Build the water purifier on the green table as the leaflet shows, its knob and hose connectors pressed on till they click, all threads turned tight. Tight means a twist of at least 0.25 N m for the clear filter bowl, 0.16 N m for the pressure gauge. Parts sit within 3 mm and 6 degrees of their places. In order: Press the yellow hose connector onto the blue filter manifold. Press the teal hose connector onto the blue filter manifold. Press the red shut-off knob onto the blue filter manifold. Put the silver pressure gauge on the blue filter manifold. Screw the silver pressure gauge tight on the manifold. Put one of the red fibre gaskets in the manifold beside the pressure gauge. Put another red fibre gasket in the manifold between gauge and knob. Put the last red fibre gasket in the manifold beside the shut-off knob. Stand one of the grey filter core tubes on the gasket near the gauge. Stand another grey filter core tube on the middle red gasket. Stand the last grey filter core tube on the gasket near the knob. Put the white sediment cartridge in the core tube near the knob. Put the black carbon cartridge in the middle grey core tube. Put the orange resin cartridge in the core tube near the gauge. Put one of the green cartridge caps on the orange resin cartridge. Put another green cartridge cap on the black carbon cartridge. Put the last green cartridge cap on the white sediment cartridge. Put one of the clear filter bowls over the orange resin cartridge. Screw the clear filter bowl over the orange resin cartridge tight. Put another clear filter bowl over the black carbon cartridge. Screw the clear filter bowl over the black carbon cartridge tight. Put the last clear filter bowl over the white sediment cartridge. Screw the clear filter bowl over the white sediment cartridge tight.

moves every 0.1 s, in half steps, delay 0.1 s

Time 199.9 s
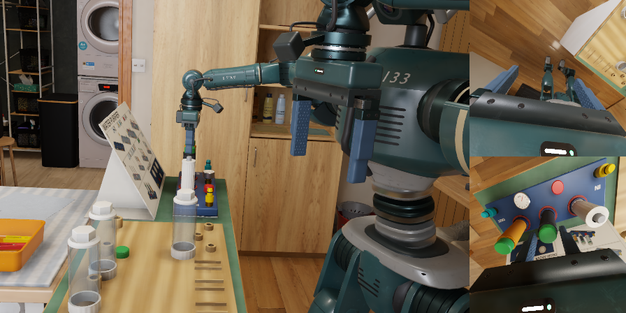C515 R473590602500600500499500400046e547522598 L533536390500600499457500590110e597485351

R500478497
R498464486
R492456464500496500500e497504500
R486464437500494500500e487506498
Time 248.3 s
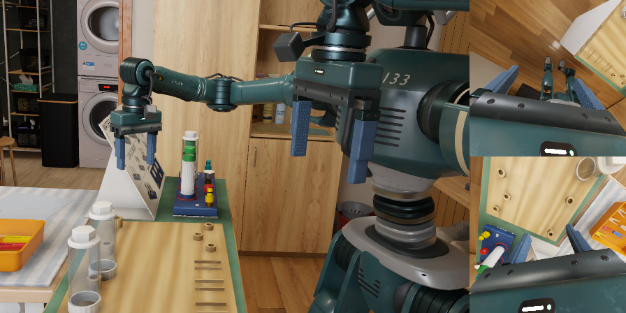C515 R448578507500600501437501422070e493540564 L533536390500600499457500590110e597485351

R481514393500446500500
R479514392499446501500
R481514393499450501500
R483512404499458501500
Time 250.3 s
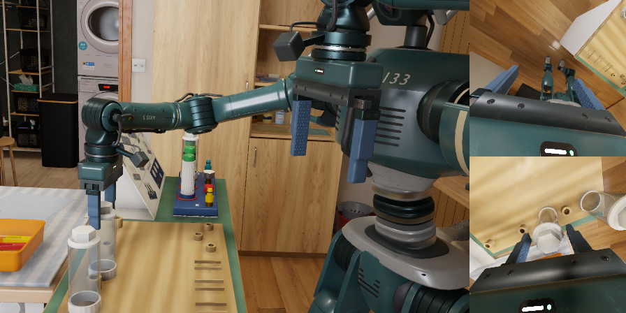C515 R441599471500600500491500400070e483549532 L533536390500600499457500590110e597485351

R500534500
R500522500
R499510499
R500504500
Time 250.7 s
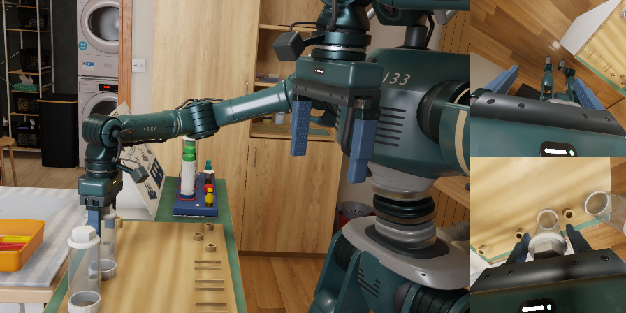C515 R441604470500600500491500400070e484551532 L533536390500600499457500590110e597485351

hold
R500500500500500500480
R500500500
hold
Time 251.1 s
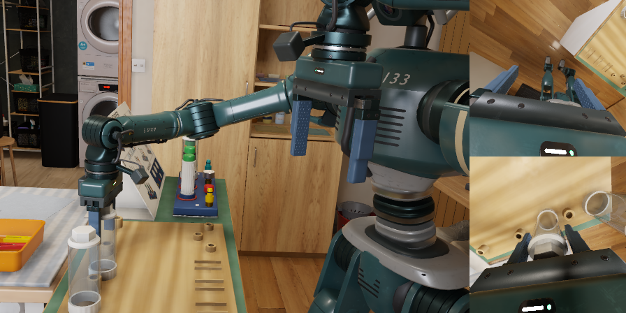C515 R441604470500600500491500400057e484552532 L533536390500600499457500590110e597485351

hold
hold
R500500500500500500493
hold
R500500500500500500504
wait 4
R500484500
R500468503
R501446510500496500500
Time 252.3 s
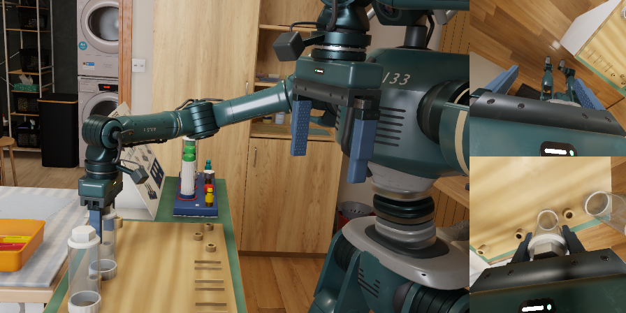C515 R441602470500600500491500400056e484550532 L533536390500600499457500590110e597485351

R505432523500492500500
R512426551500478500500
R519428583500464500500
R525440604500454500500
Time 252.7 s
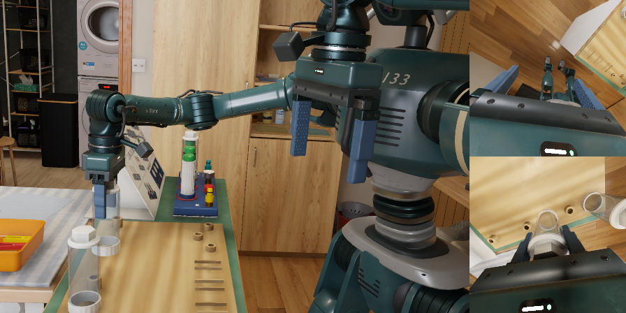C515 R444587481499600500507500400056e484544543 L533536390500600499457500590110e597485351

R526448612501448499500
R528456610501444499500
R527458606501442499500
R525458604501442499500
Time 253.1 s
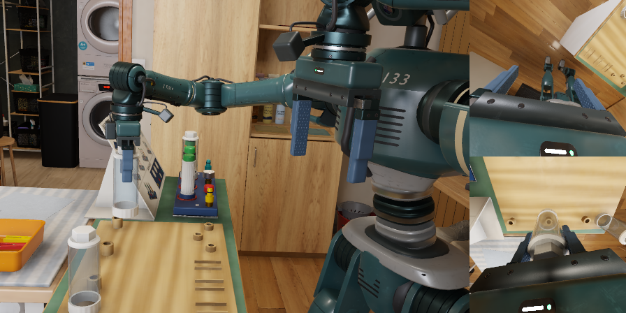C515 R450576504499600500545501411056e492538564 L533536390500600499457500590110e597485351

R524460600500442497500
R523460596499444499500
R521462594500444500500
R521462594501442501500
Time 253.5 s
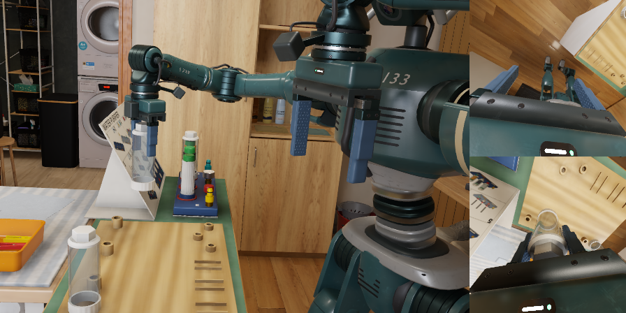C515 R454569523500600500574500433056e504531579 L533536390500600499457500590110e597485351

R521462594501442499500
R523462593501444499500
R523462593500444500500
R523462593500442500500
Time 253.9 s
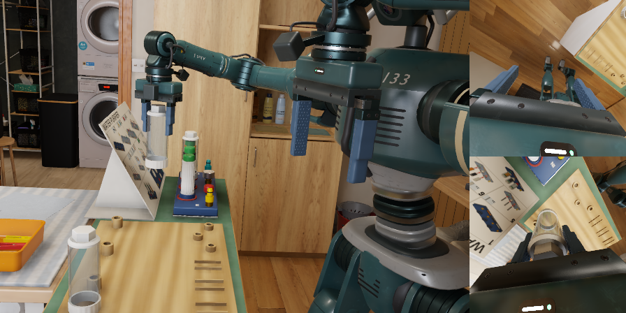C515 R459561543500600501595500469056e518523589 L533536390500600499457500590110e597485351

R521460594500442500500
R523464596501444499500
R523470599501442499500
R524480603500442500500
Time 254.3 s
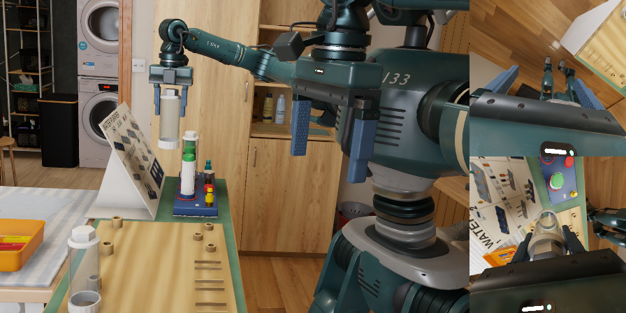C515 R464553566501600501599499516056e531517594 L533536390500600499457500590110e597485351

R525488604500442500500
R525494607501444501500e552490512
R524500606501446501500e543494509
R523504596501454499500
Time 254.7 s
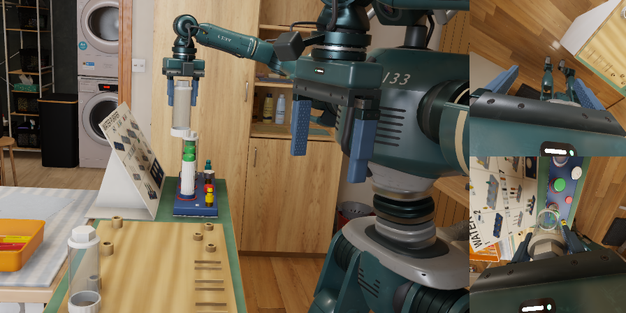C515 R470551588500600500584500554056e542514597 L533536390500600499457500590110e597485351

R519504580501464499500
R514506557501476499500
R508506536500484500500
R505504517
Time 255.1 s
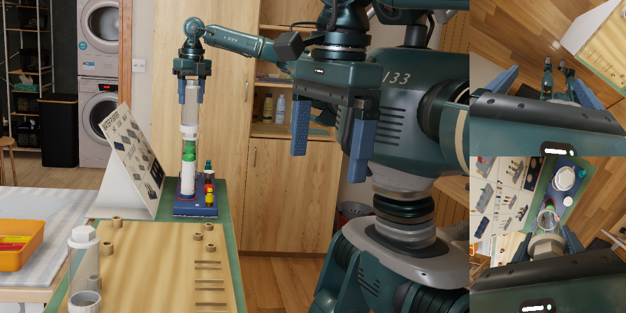C515 R473552601501600500573499569056e546512597 L533536390500600499457500590110e597485351

hold
hold
R499498499
R499500499
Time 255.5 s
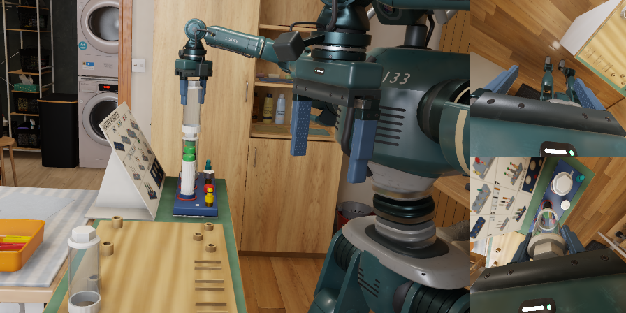C515 R473553602501600500571499570056e546512597 L533536390500600499457500590110e597485351

R500512500
R501526499
R501538499501500501500
R499548499
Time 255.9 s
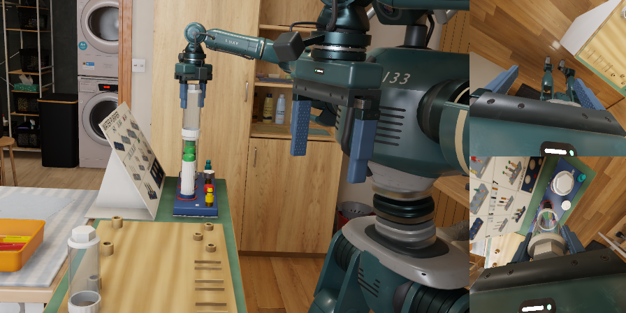C515 R473558602501600500571499570056e547512597 L533536390500600499457500590110e597485351

R500546500
R500538500
R500538500
R500546500
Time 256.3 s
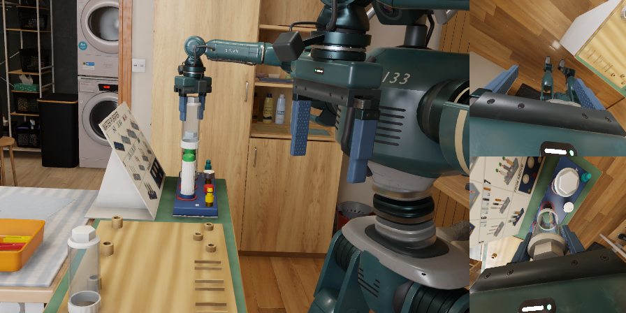C515 R473567602500600500571500570056e548512597 L533536390500600499457500590110e597485351

R500558500e499510501
R500564500
R500564500
R500564500
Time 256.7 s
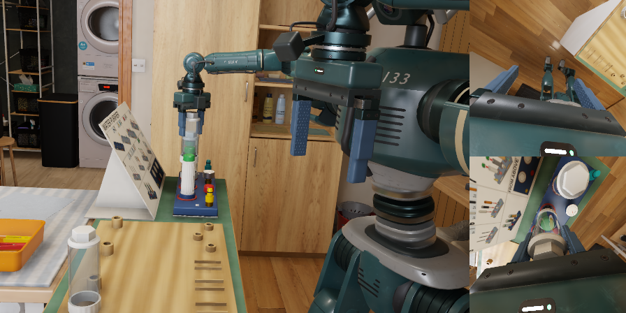C515 R473582602500600500571500570056e547514597 L533536390500600499457500590110e597485351

R500562500
R500556500
R500542500
R500528500
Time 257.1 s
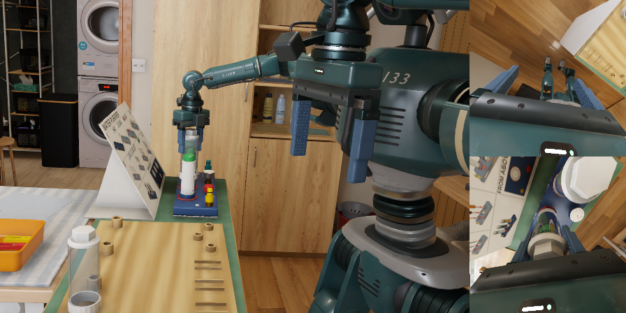C515 R473592602500600500571500570056e544515597 L533536390500600499457500590110e597485351

R500516500
R500512500500508500500
R500506500500548500500e500504500
R500502500500592500500
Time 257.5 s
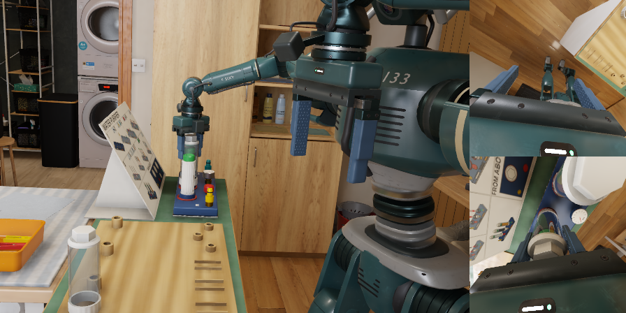C515 R473595602500600500580500559056e544515597 L533536390500600499457500590110e597485351

R500502500500614500500
R500502500500616500500e500500500
R500502500500616500500
R500502500500618500500
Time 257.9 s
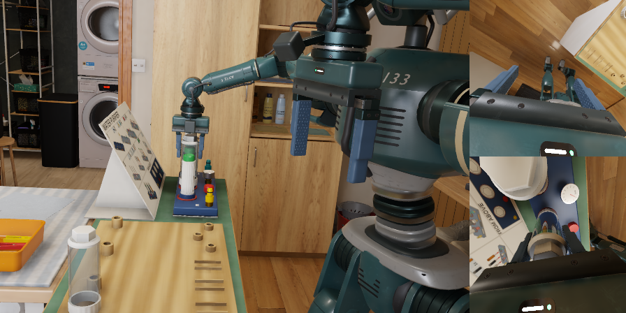C515 R473595602501600500595499469056e543515597 L533536390500600499457500590110e597485351

R500502500501618501500
R500502500500618503500e503498500
R500502500500618503500
R500502500501618501500
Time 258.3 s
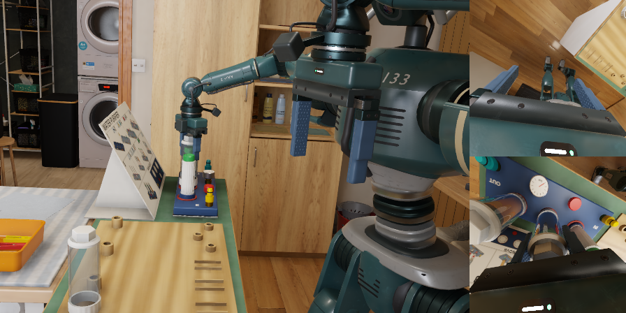C515 R473595602501600500548500412056e543514597 L533537390500600499457500590110e597485351

R500502500501618501500
R501502499501618501500e503498500
R501502499501618501500
R501502499501618501500
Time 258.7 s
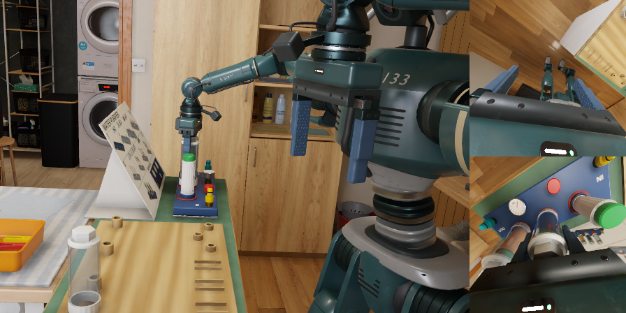C515 R473595602501600500464500407056e542513597 L533536390500600499457500590110e597485351

R501502499501618501500
R501502499501616501500e503496500
R501502499501618501500
R501502499501618501500
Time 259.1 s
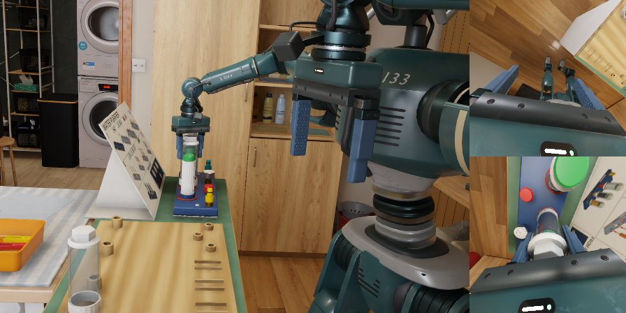C515 R473595602501600499406501467056e542512596 L533536390500600499457501590110e597485351

R501502499501618501500
R500502497501616501500e500500500
R500502497503618500500
R499502499503616500500
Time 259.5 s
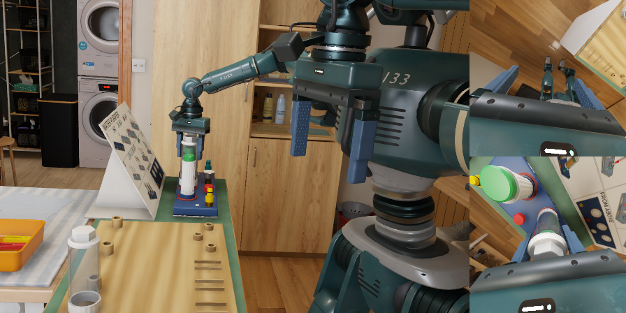C515 R473596602501600499420501560056e542511596 L533536390500600499457500590110e597485351

R500502500503618500500
R500502500503610500500
R500502500503570500500e500500500
R499502499503526500500
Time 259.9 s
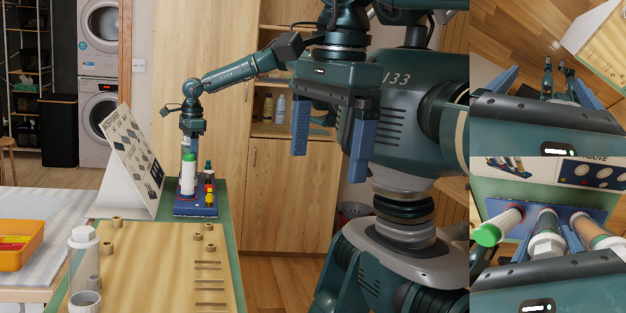C515 R473596602500600500470500596056e541510596 L533536390500600499457500590110e597485351

hold
hold
R500500500500500500500
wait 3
R499500499500500500511
hold
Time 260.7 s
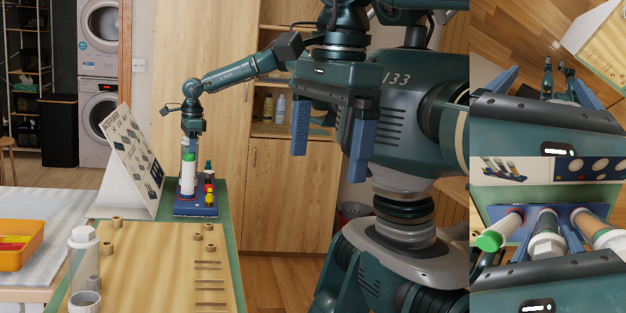C515 R473596602500600500471500596056e541510596 L533536390500600499457500590110e597485351

hold
hold
R501500501500496500500
R501500501501460499500
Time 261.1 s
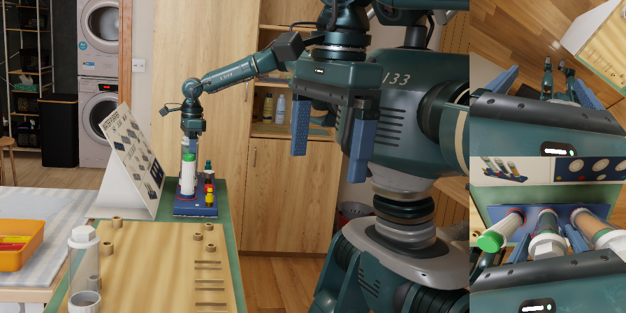C515 R473596602500600500471501596067e541510596 L533536390500600499457500590110e597485351

R500502500503414500500
R499502499500388500500
R500500500500382500500e506510503
R500500500501382499500
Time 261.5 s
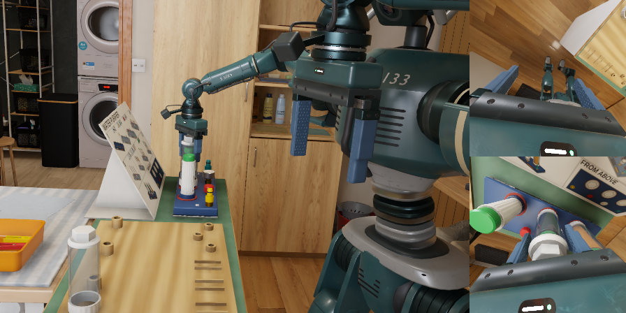C515 R473596602501600500421500561067e542511596 L533536390500600499457500590110e597485351

R500500500501380499500
R500500500500380500500
R500500500500382500500e504506502
R501500501500382500500
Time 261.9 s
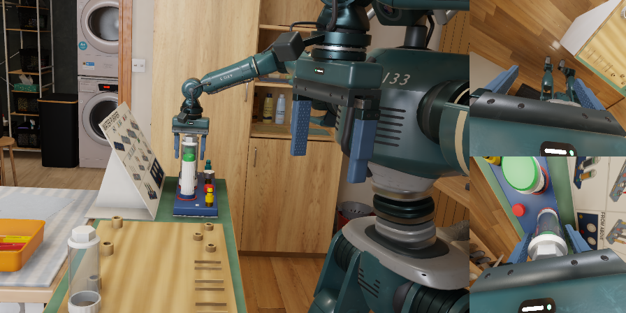C515 R473596602500600500406500467067e542512596 L533536390500600499457500590110e597485351

R500500500501382499500
R500500500501382499500e504506502
R500500500500380500500
R500500500500382500500
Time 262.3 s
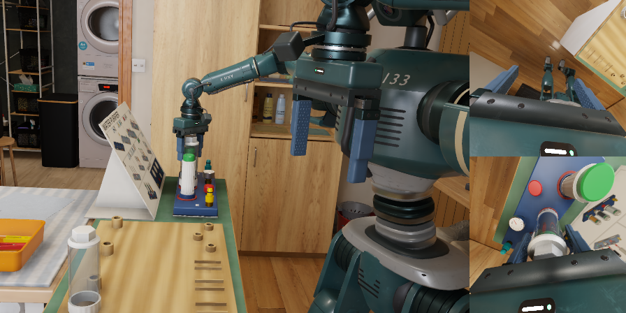C515 R473596602500600500464500407067e543513597 L533536390500600499457500590110e597485351

R500500500500382500500
R500500500500382500500e501508501
R500500500501382499500
R500500500501380499500
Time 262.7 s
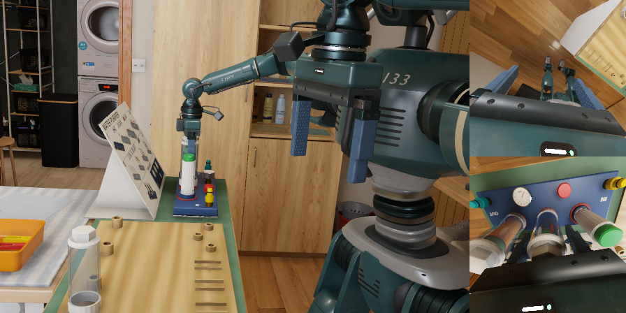C515 R473596602500600501548500412067e543514597 L533536390500600499457500590110e597486351

R500500500500380500500e501506501
R500500500500382500500
R500500500501382499500
R500500500501380499500e501508501
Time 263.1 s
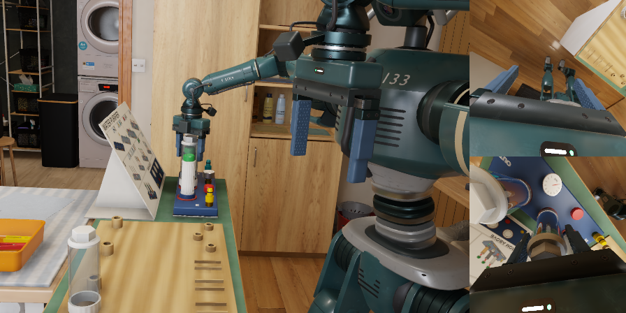C515 R473596602500600500595500470067e543515597 L533536390500600499457500590110e597485351

R500500500499380499500
R500500500499382499500
R501500501501382499500
R500500500501382499500e500504500
